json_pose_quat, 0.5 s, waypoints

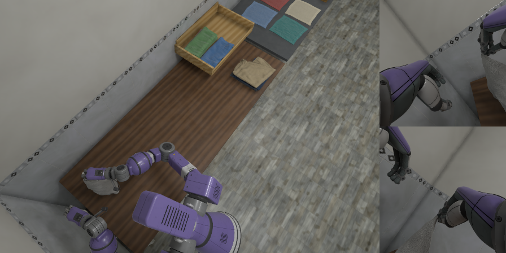R 680 -41 311, 67 23 -71, 67 23 71, 0, tips 15 44 123, 23 49 125, 7 48 126, -12 47 122. L 635 124 312, 41 -2 -91, -91 4 -41, 44, tips 15 -17 124, 21 -76 125, 4 -76 125, -12 -77 122. Base. Camera 82 20 1583, 11 -39 -91, -95 -32 2
{"right": {"position": [0.680, -0.041, 0.311], "rotation": [0.223, 0.536, 0.753, 0.311], "gripper": 0.000, "thumb": [0.015, 0.044, 0.123], "index": [0.023, 0.049, 0.125], "middle": [0.007, 0.048, 0.126], "ring": [-0.012, 0.047, 0.122]}, "left": {"position": [0.635, 0.124, 0.312], "rotation": [0.144, -0.677, 0.706, -0.151], "gripper": 0.044, "thumb": [0.015, -0.017, 0.124], "index": [0.021, -0.076, 0.125], "middle": [0.004, -0.076, 0.125], "ring": [-0.012, -0.077, 0.122]}, "base": [0.000, 0.000, 0.000]}

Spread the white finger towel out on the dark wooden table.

{"right": {"position": [0.666, -0.050, 0.366], "rotation": [0.236, 0.565, 0.730, 0.302], "thumb": [0.019, 0.072, 0.109], "index": [0.018, 0.029, 0.115], "middle": [0.005, 0.039, 0.120]}, "left": {"gripper": 0.045, "middle": [0.004, -0.077, 0.126], "ring": [-0.012, -0.076, 0.122]}}
